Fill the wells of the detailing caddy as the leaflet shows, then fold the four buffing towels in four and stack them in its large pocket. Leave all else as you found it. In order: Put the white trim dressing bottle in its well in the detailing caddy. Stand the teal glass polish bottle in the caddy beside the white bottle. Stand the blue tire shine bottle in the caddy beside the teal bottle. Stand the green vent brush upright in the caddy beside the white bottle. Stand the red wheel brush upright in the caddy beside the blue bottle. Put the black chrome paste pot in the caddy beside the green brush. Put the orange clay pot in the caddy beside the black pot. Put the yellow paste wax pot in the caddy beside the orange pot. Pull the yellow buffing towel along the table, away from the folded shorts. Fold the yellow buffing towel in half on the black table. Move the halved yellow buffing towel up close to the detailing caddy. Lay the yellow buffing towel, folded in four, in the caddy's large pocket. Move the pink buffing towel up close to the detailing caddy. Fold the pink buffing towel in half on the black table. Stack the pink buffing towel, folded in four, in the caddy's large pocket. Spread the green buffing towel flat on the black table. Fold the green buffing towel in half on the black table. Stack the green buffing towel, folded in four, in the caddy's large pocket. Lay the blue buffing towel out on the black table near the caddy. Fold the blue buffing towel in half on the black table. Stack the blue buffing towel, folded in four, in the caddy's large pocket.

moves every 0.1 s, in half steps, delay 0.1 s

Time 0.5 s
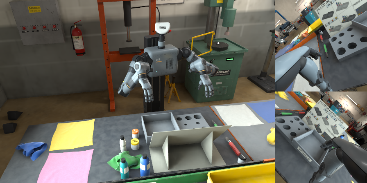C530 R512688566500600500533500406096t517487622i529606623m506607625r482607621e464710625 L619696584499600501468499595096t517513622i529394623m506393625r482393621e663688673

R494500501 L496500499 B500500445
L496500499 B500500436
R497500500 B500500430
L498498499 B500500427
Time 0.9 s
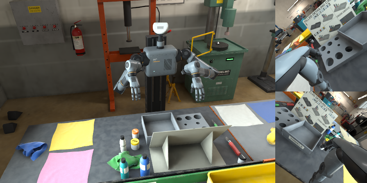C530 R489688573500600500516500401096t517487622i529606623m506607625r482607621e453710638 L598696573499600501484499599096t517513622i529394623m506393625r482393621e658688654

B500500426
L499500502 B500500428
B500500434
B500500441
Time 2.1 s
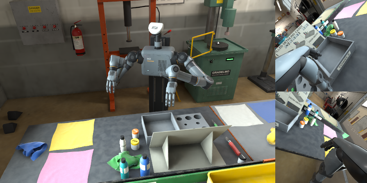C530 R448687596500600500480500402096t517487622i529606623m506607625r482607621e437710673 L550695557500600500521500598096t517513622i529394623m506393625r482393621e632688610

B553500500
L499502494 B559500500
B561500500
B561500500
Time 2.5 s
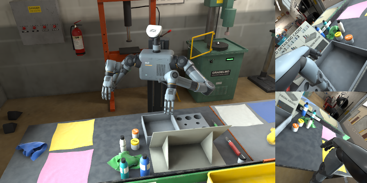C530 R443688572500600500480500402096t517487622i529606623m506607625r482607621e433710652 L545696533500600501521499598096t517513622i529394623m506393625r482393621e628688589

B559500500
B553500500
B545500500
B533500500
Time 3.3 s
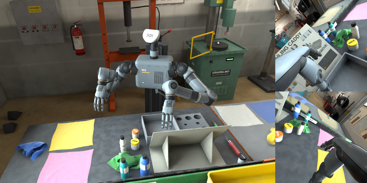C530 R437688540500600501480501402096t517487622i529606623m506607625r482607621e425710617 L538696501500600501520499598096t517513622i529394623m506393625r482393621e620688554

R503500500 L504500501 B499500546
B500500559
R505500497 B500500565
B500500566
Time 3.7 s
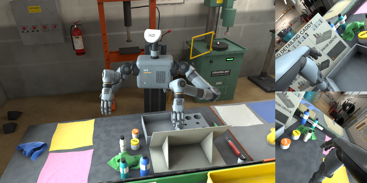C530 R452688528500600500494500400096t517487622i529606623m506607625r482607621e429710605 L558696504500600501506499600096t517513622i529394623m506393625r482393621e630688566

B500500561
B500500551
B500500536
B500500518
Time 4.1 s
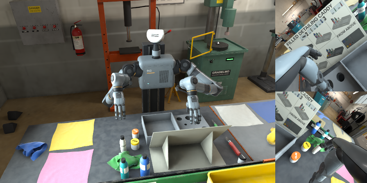C530 R472688516500600500511500401096t517487622i529606623m506607625r482607621e436710587 L581696511499600501489499599096t517513622i529394623m506393625r482393621e641688585

R496500502
L496498499
hold
hold
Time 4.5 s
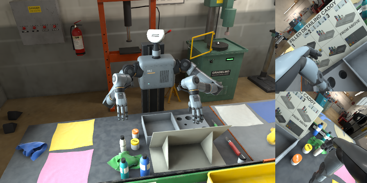C530 R474688515500600500513500401096t517487622i529606623m506607625r482607621e438710584 L582696512499600501487499599096t517513622i529394623m506393625r482393621e643688589

hold
hold
hold
hold
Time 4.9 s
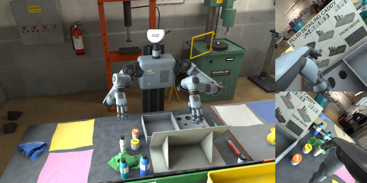C530 R474688515500600500513500401096t517487622i529606623m506607625r482607621e438710584 L582696512499600501487499599096t517513622i529394623m506393625r482393621e643688588

Rr500498500
Rr502475501
Rr505445485
Rr505440460
Rr503460446
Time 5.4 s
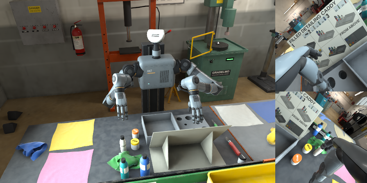C530 R474688515500600500513500401096t517487622i529606623m506607625r484581621e438710584 L582696512499600501487499599096t517513622i529394623m506393625r482393621e643688588

Rr501485463
hold
Rr500500495
Rt500503501i500497501m500497500 L502500501
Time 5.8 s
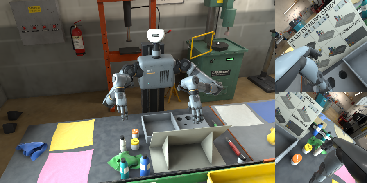C530 R474688515500600500513500401096t517487622i529606623m506607625r487540570e438710584 L582696512499600501487499599096t517513622i529394623m506393625r482393621e643688588

R499500494t500508502i499492501m500491500e492494501 L510498503500506500500
R499502489t500512502i499489501m500488500r500500499e482486501 L522498507498512499500
R498502480t500510501i499488500m500488500e474480500 L542496515500520497500
R500502472t500504500i500501500m500499500e471474498 L558496521500526497500
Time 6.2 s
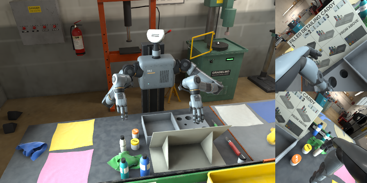C530 R473688514500600500513501401087t517494624i528598625m506599625r487540567e436709584 L585695512500600500492500600096t517513622i529394623m506393625r482393621e644688591

R498502468t500512501i500495501m500495500r500500498e468468498 L564494523500530497500
R498504468t500501500i500497500m500497500r500500499e468468498 L567496522500532497500
R497504465t500503500i500497500m500495500e473470496 L568494524498534496500
R497504465t500499499i500499499r500500501e485480490 L568494524499532494500
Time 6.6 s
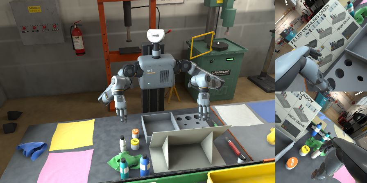C530 R473689507500600501513501401071t517504625i528592625m506592625r487540566e429702583 L598694517502600499514500599096t517513622i529394623m506393625r482393621e652686606

R496504466t500510500i500496500m500494499r500500499 L568494521501532496500
R496504466t501526498i499487500m500486498r500500497 L568496521500532497500
R497504465t500504500i500498500m500498500r500500501 L568496521500532497500
R498504468t500491500i500503500m500505501r500500502 L566498517501532496500
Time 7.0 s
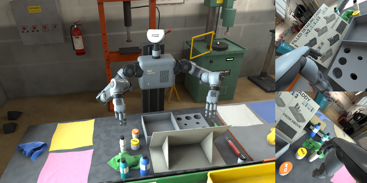C530 R472690499500600501513501401057t517512624i527586625m506585624r487540565e428699580 L614693522504600497538501592096t517513622i529394623m506393625r482393621e655685619

R497506469t499484500 L564500513501532496500
R497508469 L562502509500532497500
R498506470 L559504506500532497500
R498506473 L557506502498532496500
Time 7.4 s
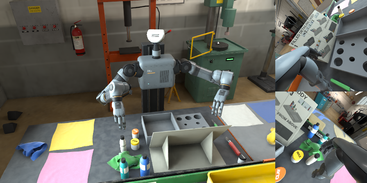C530 R471691492500600501513501401068t517505624i527589625m506590625r487540567e429697577 L628693525505600495559501580096t517513622i529394623m506393625r482393621e655685623

R497508475 L555506498497534498500
R499510476 L553508494498532499500
R500512477 L553510491500532497500
R499512479 L553512491498532496500
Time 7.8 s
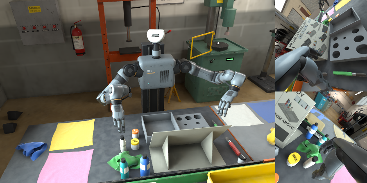C530 R471693487500600501513501401069t517504624i527589625m506590625r487540567e430696574 L640695524504600492578502563096t517513622i529394623m506393625r482393621e655684621

R498512483 L552512490497532498500
R500514487 L552512490498532499500
R500518490 L552512490500532497500
R499518492 L552512490498532496500
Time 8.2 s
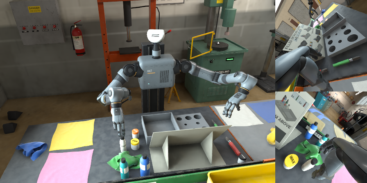C530 R471696483500600501513501401069t517504624i527589625m506590625r487540567e431696573 L651698522503599489591502542096t517513622i529394623m506393625r482393621e655681614

R499518492 L549512490497532498500
R499516494 L543510491498528499500e499474463
R501510496 L532506492498520499500e503472474
R500506497 L521502496500512497500e502480488
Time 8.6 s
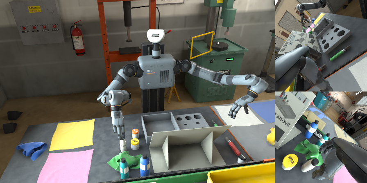C530 R471700481500600501513501401069t517504624i527589625m506590625r487540567e431697573 L662700520501599487598501519096t517513622i529394623m506393625r482393621e655677605

L510502500500506497500e501490496
hold
hold
hold
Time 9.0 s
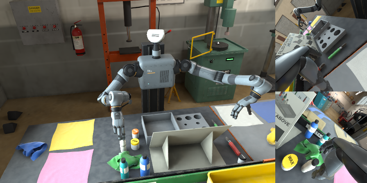C530 R471701480500600500513500401069t517504624i527589625m506590625r487540567e431697573 L665701519502599486599500513096t517513622i529394623m506393625r482393621e655674603

R500506500t500503500i500498500m500497500
R500514500t500505500i500497500m500495500
R500524500i500497500
R500532500i500497500m500496500
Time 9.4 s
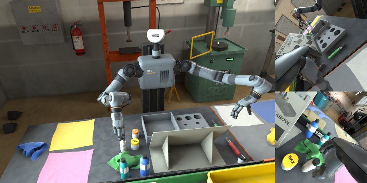C530 R471703480500600500513500401063t517507624i527587625m506587625r487540567e431698574 L665701519502599486599500513096t517513622i529394623m506393625r482393621e655674603

R500540500t500503500i500499500m500498500
R500542500t501511500i500495500m500494499r500500498
R500540500t500501500i500501500m500499500r500500499
R500536500t500498500i500499500m500501500
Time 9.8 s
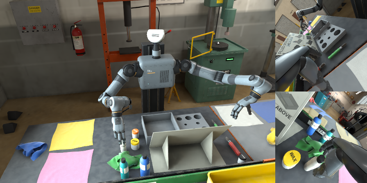C530 R471711480500600501513501401052t517514624i527584625m506582624r487540566e432701577 L665701519502599486599500513096t517513622i529394623m506393625r482393621e655674603

R499528502r500500501
R500518500
R500508500
hold
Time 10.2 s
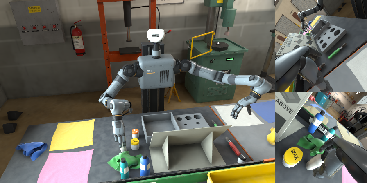C530 R471717480500600501513501401058t517510624i527584625m506584625r487540567e432703579 L665701519502599486599500513096t517513622i529394623m506393625r482393621e655674603

hold
Rt500503500i500498500m500497500
Rt500505500i500496500m500495500
Rt500505500i500496500m500495500
Rt500504500i500496500m500495500
Rt500504500i500495500m500495500
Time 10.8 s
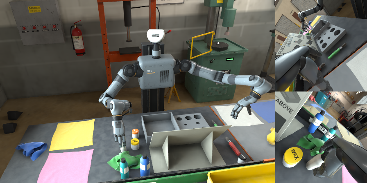C530 R471717480500600500513500401050t517513624i527581625m506580625r487540567e432703580 L665701519502599486599500513096t517513622i529394623m506393625r482393621e655674603

Rt500504500i500495500m500495500
Rt500504500i499494500m500495500
Rt500504500i499494500m500495500
Rt500504500i499494500m500495500
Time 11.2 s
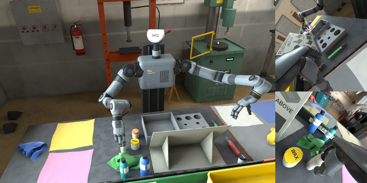C530 R471717480500600500513500401040t517517624i526575625m506574625r487540567e432703580 L665701519502599486599500513096t517513622i529394623m506393625r482393621e655674603

Rt500504500i499493500m500495500
Rt500505500i499493500m500495500
Rt500501500i500498500m500495500
Rt500500499i500499499m500495500
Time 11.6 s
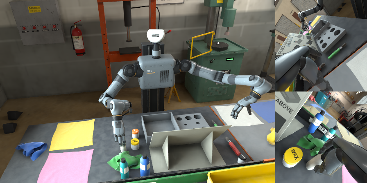C530 R471717480500600500513500401031t517521624i525569625m506568625r487540567e432703580 L665701519502599486599500513096t517513622i529394623m506393625r482393621e655674603

Rt500502500i500497499m500499500
Rt501513498i499491498m500497498r500500499
Rt502521496i499488498m500494497r500500497
Rt502522495i499488497m500492497
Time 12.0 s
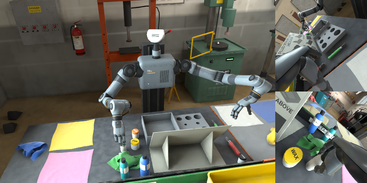C530 R471717480500600500513500401029t517521624i525568625m506566625r487540567e432703580 L665701519502599486599500513096t517513622i529394623m506393625r482393621e655674603

Ri499487497m500492497r500500497
Rt502521495m500491497r500500497
Rt503522494i499487496r500500497
Ri499487496r500500497
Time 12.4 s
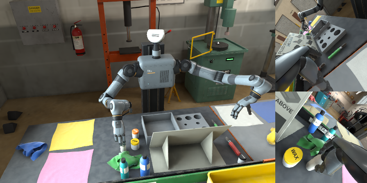C530 R471717480500600500513500401027t516522624i525567625m506565624r487540563e432703580 L665701519502599486599500513096t517513622i529394623m506393625r482393621e655674603

R500498500t503523494r500500497
R500490500i499486496
R500476500r500501497
R500454503
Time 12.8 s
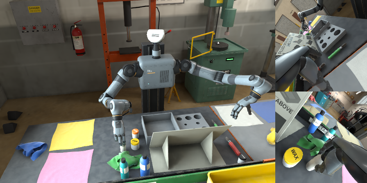C530 R471716480500600501513500401027t516522624i525567625m506565624r487540559e432703579 L665701519502599486599500513096t517513622i529394623m506393625r482393621e655674603

R500434503
R502426504500498500500t504525493i499485496m500490496r500501499
R511426506t504528491i499484495m500489495
R531432512500496500500r500501499
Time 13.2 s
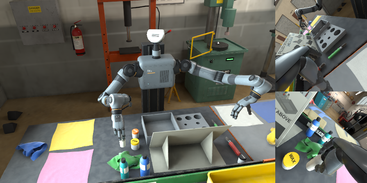C530 R471704481500600500514500401027t516523624i525567625m506565624r487542557e431699575 L665701519502599486599500513096t517513622i529394623m506393625r482393621e655674603

R553444520500494500500
R575468524500490500500t504527492 L500500500
R586488527500490500500
R592498530500488500500
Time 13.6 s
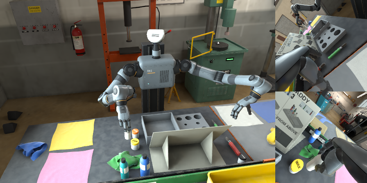C530 R482692484500600500518500402026t516523624i525567625m506565624r486543556e434696568 L665701519502599486599500513096t517513622i529394623m506393625r482393621e655674603

R594498529500488500500
R593500528500488500500
R592500530501488498500
R592500530501488498500
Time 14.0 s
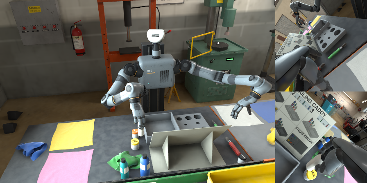C530 R502692491500600500527500404026t516523624i525567625m506565624r486543556e441697563 L665701519502599486599500513096t517513622i529394623m506393625r482393621e655674603

R592498530500488500500
R594498529500488500500
R593498528500488500500
R592500530500488497500
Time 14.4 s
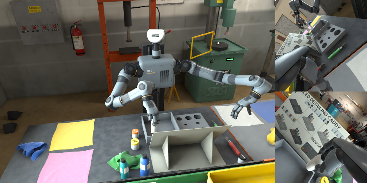C530 R523692497500600500535500406026t516523624i525567625m506565624r486543556e450697557 L665701519502599486599500513096t517513622i529394623m506393625r482393621e655674603

R592500530500490497500
R592500530500490500500
R593498531500488500500
R593500531500488500500
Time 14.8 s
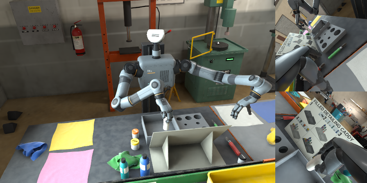C530 R543692503500600500543500410026t516523624i525567625m506565624r486543556e462695551 L665701519502599486599500513096t517513622i529394623m506393625r482393621e655674603

R592500530500488500500
R586504527500488497500
R580512525500490497500
R562526519500494500500
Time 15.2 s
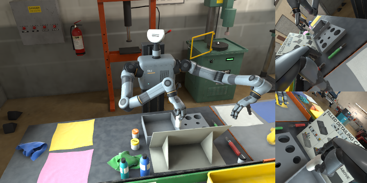C530 R563693510500600500551500414026t516523624i525567625m506565624r486543556e476693547 L665701519502599486599500513096t517513622i529394623m506393625r482393621e655674603

R543540514500496500500
R523546506
R510546503
R504536501
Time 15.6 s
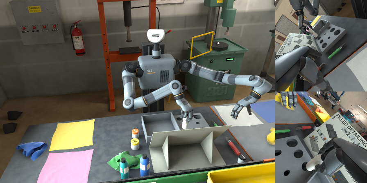C530 R574700513499600500554501416026t516523624i525567625m506565624r486543556e481695548 L665701519502599486599500513096t517513622i529394623m506393625r482393621e655674603

R503522502
R502508501
R500502500
hold
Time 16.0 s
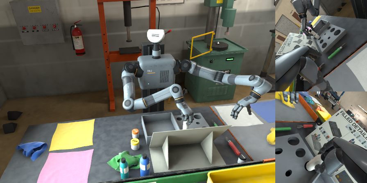C530 R574706513500600500554500416026t516523624i525567625m506565624r486543556e481697550 L665701519502599486599500513096t517513622i529394623m506393625r482393621e655674603

hold
R500500500
R500502500e494498498
R502506501501498498500e493500499
R502508501502500497500e493504502
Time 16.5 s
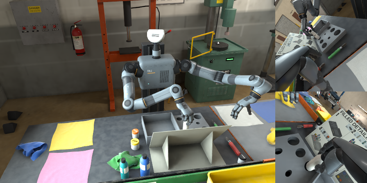C530 R574706513500600500554500416026t516523624i525567625m506565624r486543556e480697550 L665701519502599486599500513096t517513622i529394623m506393625r482393621e655674603

R500506500
R500504500
hold
hold
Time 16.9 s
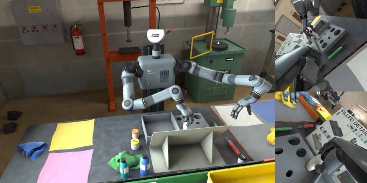C530 R575708513501600501554501416026t516523624i525567625m506565624r486543556e480697550 L665701519502599486599500513096t517513622i529394623m506393625r482393621e655674603

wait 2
R502500501t505528492m500489496
R502504501
R502508501
R499510502
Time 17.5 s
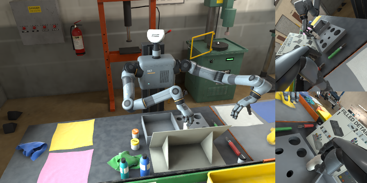C530 R575709513501600501554501416026t517523624i525567625m506565624r486543556e480697550 L665701519502599486599500513096t517513622i529394623m506393625r482393621e655674603

R499510502
R500508500
R500508500
R500510500
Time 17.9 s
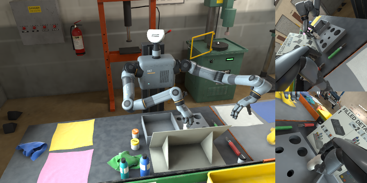C530 R575711513501600501554501416026t517523624i525567625m506565624r486543556e479698551 L665701519502599486599500513096t517513622i529394623m506393625r482393621e655674603

R500510500
R499506502
R499504502
hold
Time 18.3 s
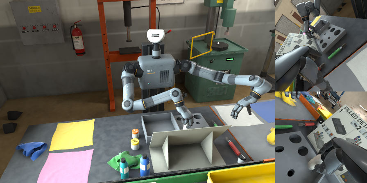C530 R575713513501600501554501416026t517523624i525567625m506565624r486543556e479699551 L665701519502599486599500513096t517513622i529394623m506393625r482393621e655674603

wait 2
R500500500
R500502500
R500506500
R500510500
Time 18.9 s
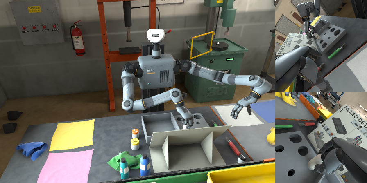C530 R575714513501600501554501416026t517523624i525567625m506565624r486543556e479699551 L665701519502599486599500513096t517513622i529394623m506393625r482393621e655674603

R500510500
R500510500
R500508500
R498510499t503528491
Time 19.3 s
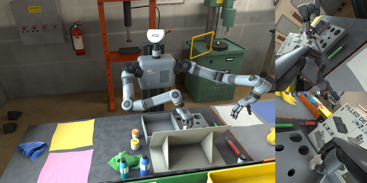C530 R575715513502600501554500416026t517523624i525567625m506565624r486543556e478700552 L665701519502599486599500513096t517513622i529394623m506393625r482393621e655674603

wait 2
R500508500
R500506500
R500504500
R500502500
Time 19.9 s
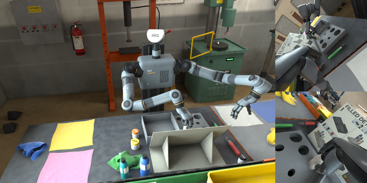C530 R575715513502600501554500416026t517523624i525567625m506565624r486543556e478700552 L665701519502599486599500513096t517513622i529394623m506393625r482393621e655674603

R500498500
R500496500
R500496500
R499494502
hold
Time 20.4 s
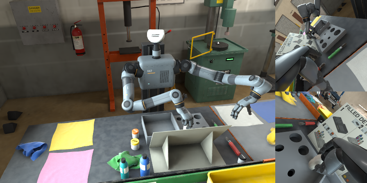C530 R575715513501600502554501416026t517523624i525567625m506565624r486543556e479700552 L665701519502599486599500513096t517513622i529394623m506393625r482393621e655674603

hold
hold
R500496500t505538485i498478492m500484493
R500492500t506543482i498476491m500482492
R500484500t506544480i498474490m500480491
